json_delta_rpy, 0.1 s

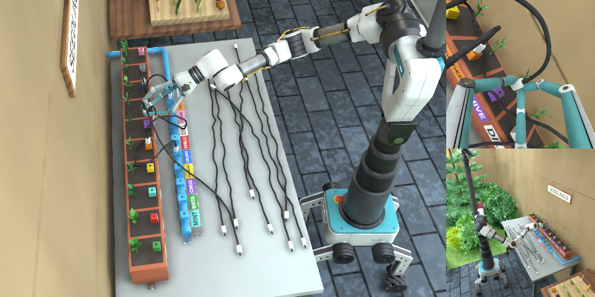R 870 -42 985, 83 38 -41, 53 -76 37, 9, tips 0 -13 198, -3 8 195, -9 6 197. Base. Camera 602 1166 2294, 0 -62 -78, -100 0 0

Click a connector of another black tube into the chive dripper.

{"arm": {"position": {"x": 0.1, "y": 0.1, "z": -6.7}, "rotation": {"roll": 0.5, "pitch": -0.4, "yaw": 0.0}, "grip": 0.26}}
